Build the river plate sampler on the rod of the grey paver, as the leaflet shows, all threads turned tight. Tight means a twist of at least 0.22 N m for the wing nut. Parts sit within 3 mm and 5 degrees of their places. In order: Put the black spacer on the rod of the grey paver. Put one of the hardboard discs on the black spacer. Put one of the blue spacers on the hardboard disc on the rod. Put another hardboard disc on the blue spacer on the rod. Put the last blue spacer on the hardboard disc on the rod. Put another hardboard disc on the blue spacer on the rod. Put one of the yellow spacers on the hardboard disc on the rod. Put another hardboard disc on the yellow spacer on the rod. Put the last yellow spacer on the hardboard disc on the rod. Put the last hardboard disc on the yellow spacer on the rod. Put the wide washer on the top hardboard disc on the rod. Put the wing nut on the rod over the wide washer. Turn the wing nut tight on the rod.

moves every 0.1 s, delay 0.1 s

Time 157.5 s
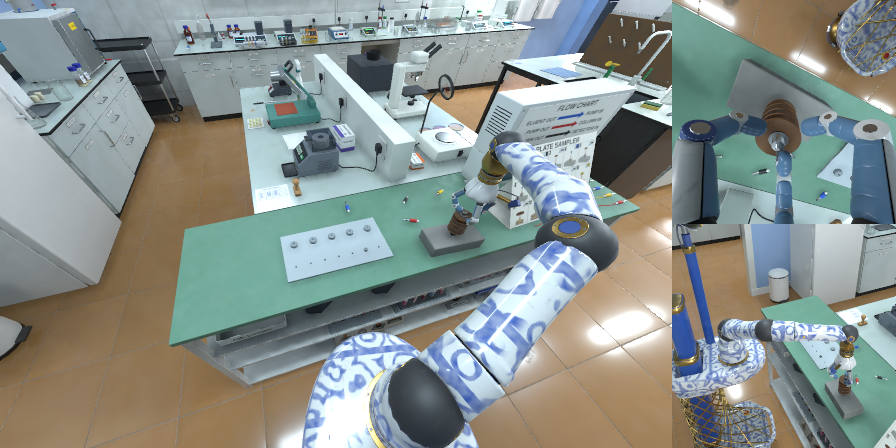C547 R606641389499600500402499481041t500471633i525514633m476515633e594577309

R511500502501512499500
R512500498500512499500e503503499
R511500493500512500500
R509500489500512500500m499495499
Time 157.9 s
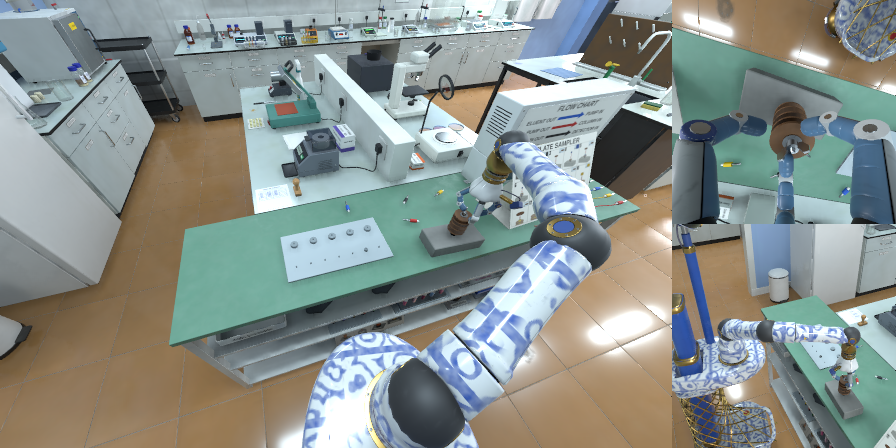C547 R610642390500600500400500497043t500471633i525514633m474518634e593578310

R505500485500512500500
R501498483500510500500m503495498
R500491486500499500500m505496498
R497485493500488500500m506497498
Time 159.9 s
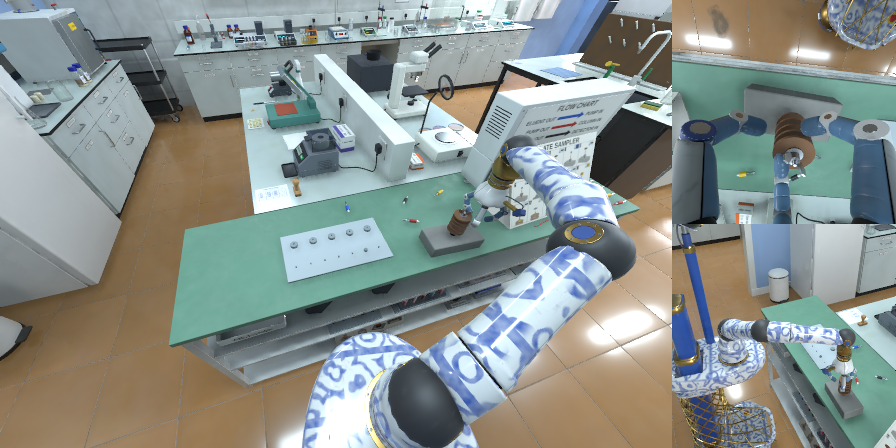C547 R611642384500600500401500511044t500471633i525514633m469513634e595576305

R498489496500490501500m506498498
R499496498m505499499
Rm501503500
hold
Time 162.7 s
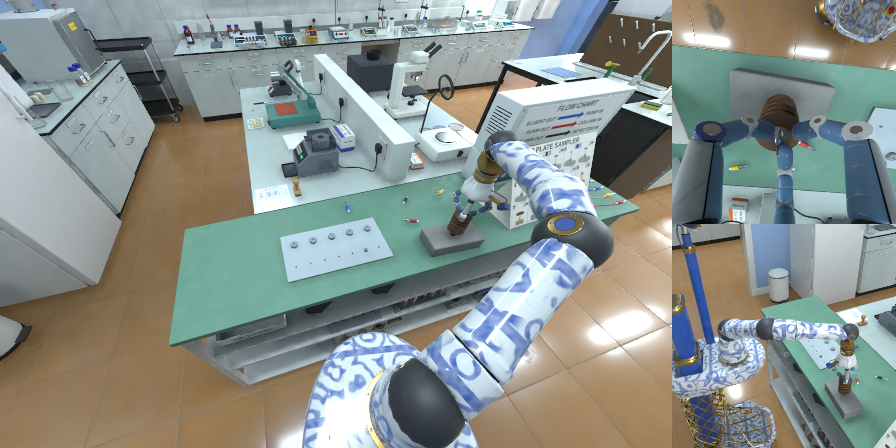C547 R603642390500600500401500517022t500481633i516509633m484511633e592576310

R499499501500525500500m499498499
R499499501500525500500
R499500501500525500500
R499499502501525500500m500497499
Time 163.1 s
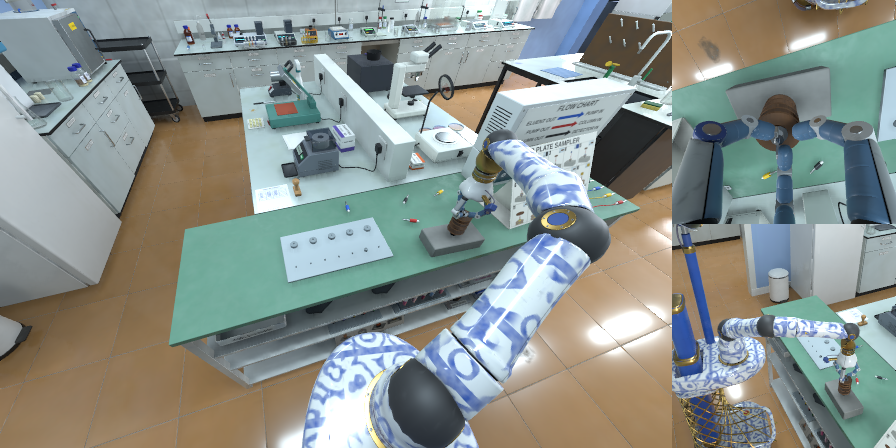C547 R602642391500600500415500552022t500481633i516509633m484510633e590574311

R500499502501525500500e499499501
R500499501500525500500
R500500501500525500500
R500499502500525500500m500496500
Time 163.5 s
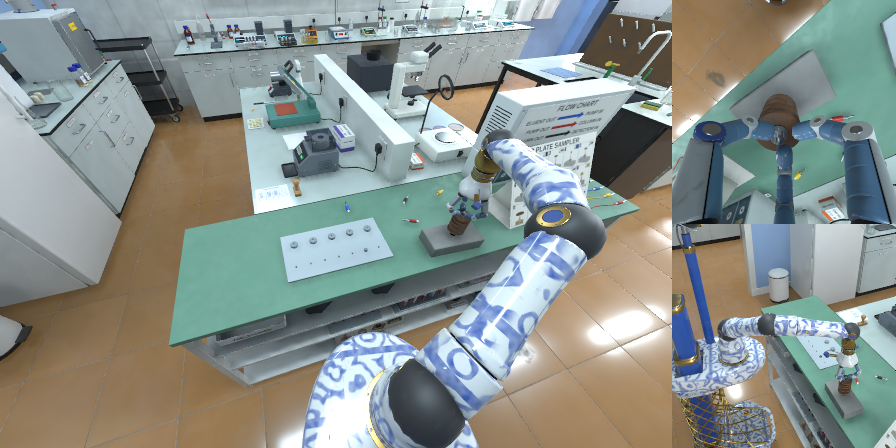C547 R602642392500600500440500580022t500481633i516509633m484510633e589574312

R500499502500525500500
R500500501501525500500
R500500501501525500500t500502499m499496499
R501499501500525500500
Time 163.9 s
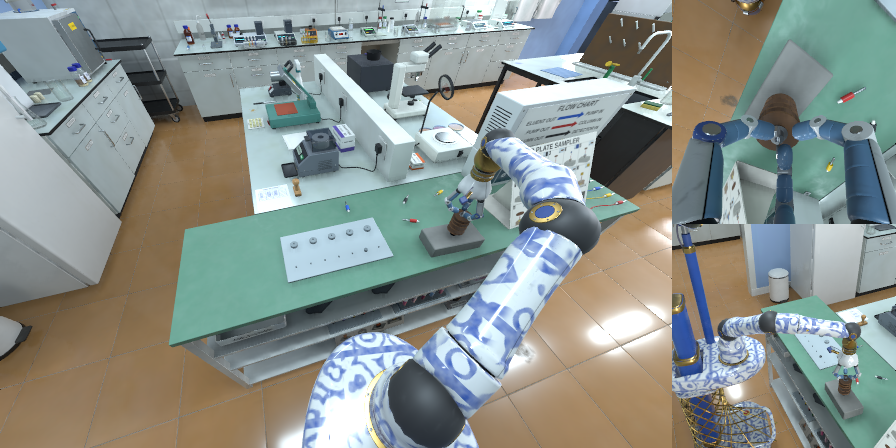C547 R602642393500600500474500597021t500481633i516509633m484510633e587572313

R501499501500525500500
R501499501501526500500e499500502
R501499501501526500500
R501499501500525500500m499495499
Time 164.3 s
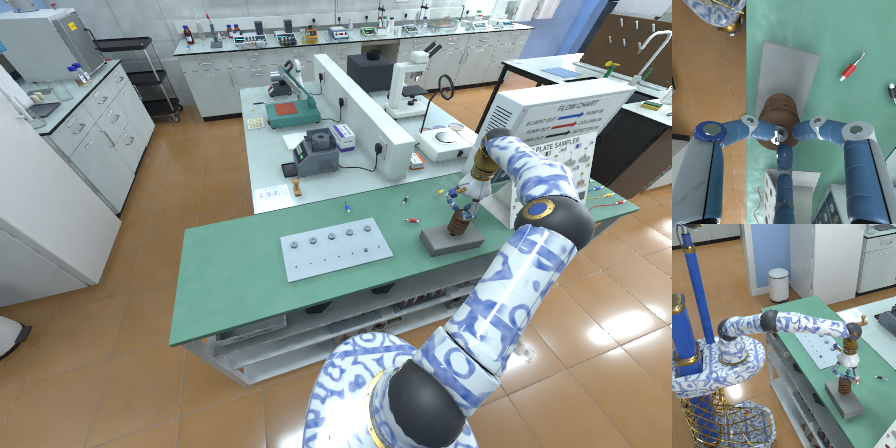C547 R602642394500600500512500599021t500481633i516509633m484510633e585572315

R501499501500525500500
R501499501501525500500
R502499501501525500500m498495498
R502499500500526500500
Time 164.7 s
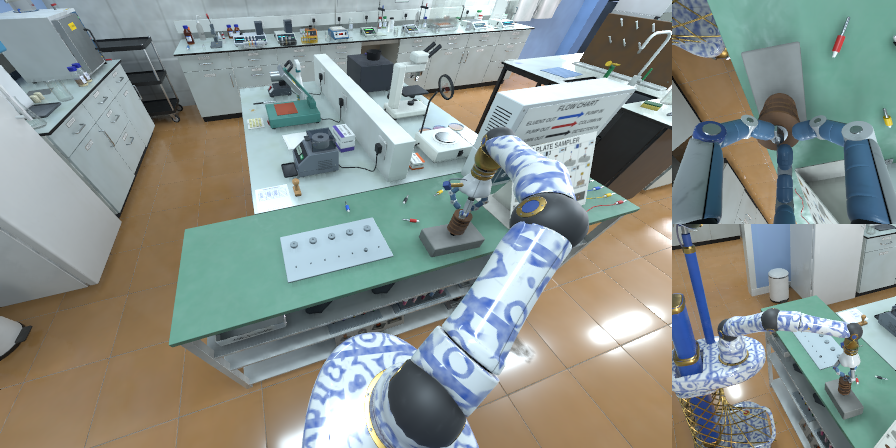C547 R603642394500600500548500588021t500481633i516509633m485510633e583572316

R501499500500526500500m498494499
R501499500501525500500t500503499
R501499500501525500500e500499500
R502499500500525499500m497494499
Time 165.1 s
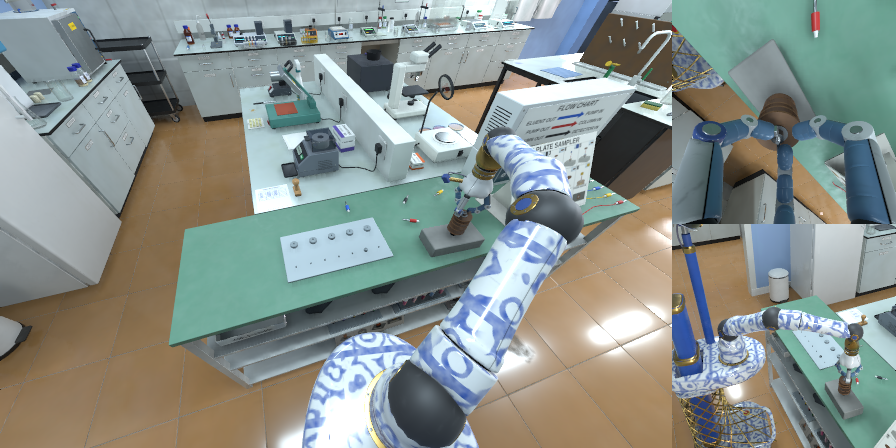C547 R604642395499600500577500563021t500481633i516509633m485510632e582571317

R502499500500524499500t500503498
R501499500500515500500m497493499
hold
Rt500504498m496493499
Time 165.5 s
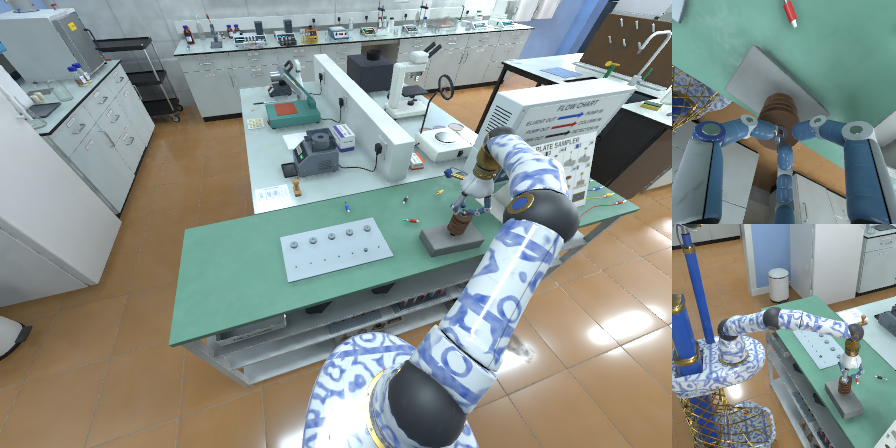C547 R604642395499600500591501540022t500480633i516509633m485510632e581571318

R499499499
Rt500505497
hold
Rm495492499
Rt500505497
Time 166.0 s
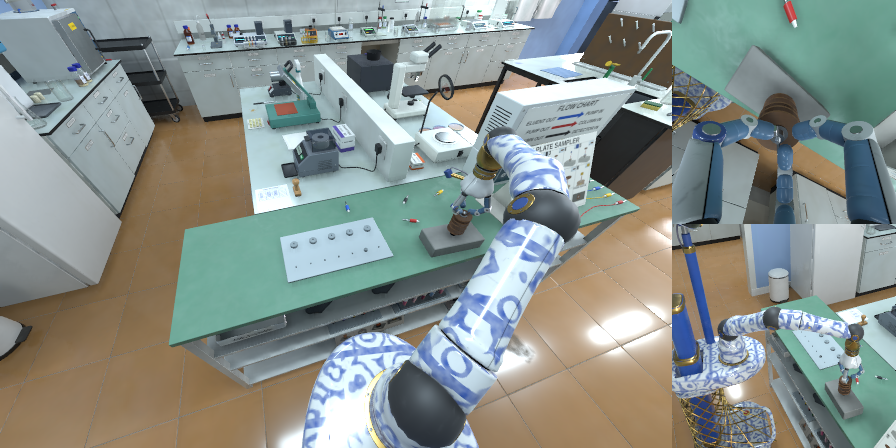C547 R604642395499600500591501541021t500481633i516509633m485510632e581571317

hold
hold
R500499499501511499500
R501499499501521499500t500506497
R502499499500525500500m495491499
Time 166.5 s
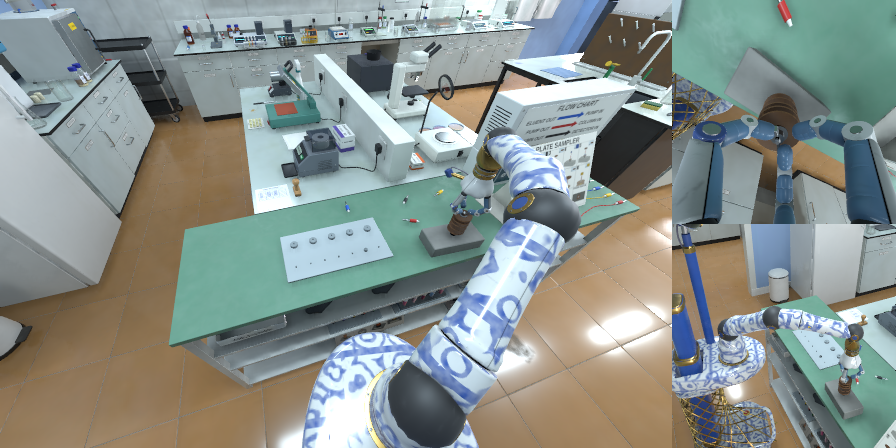C547 R604642395500600500595500531021t500481633i516509633m485510632e581571317

R502499499500526500500
R501499499500525500500
R501499499501525500500t500506496
R501499499501525499500
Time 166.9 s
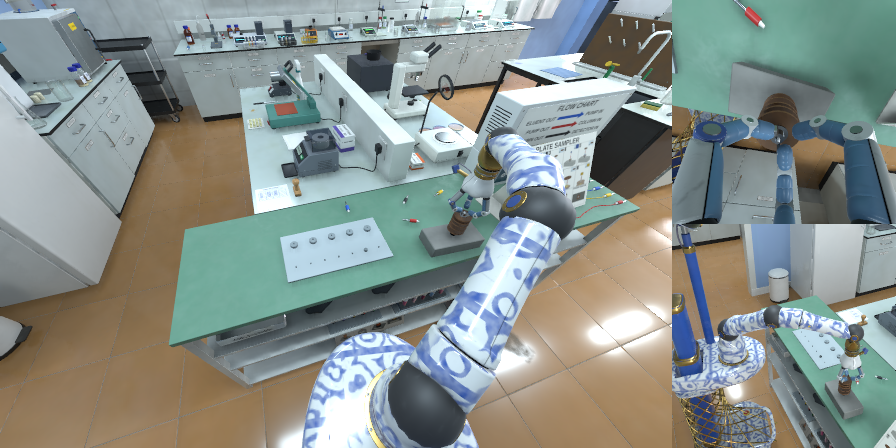C547 R605642394499600500600501495021t500481633i516509633m484510632e579570318

R501499499500524499500e499499499
R501499499500515500500m494491500
R500499500500506500500m494490500
hold
